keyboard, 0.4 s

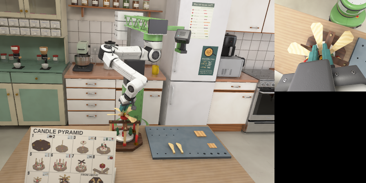R -57 606 1241, -30 86 42, 81 0 59, 15. Base. Camera 834, 2 36 93, 100 -6 0

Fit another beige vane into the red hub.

> d39 r32 s19 e3 z11
